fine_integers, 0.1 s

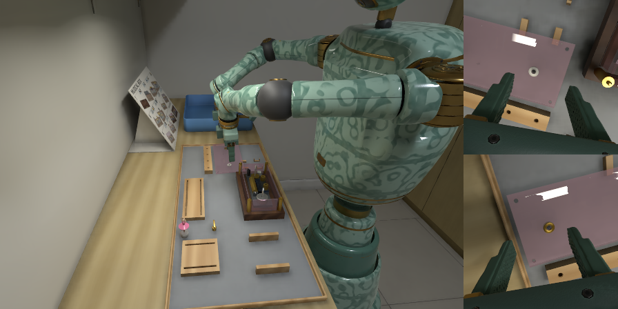R 423 -331 65, -7 15 -99, 0 99 15, 62. L 419 -165 83, -9 -17 -98, -1 99 -17, 62. Base. Camera 528 703 570, -11 -86 -49, -99 11 3
42313,-33103,6486,20,-30591,-2248,6171,41899,-16544,8254,112,-30438,2585,6150,0,0,0

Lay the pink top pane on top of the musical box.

42301,-33099,6526,2,-30593,-2248,6171,41992,-16437,5912,121,-30531,2652,6150,-7,4,1
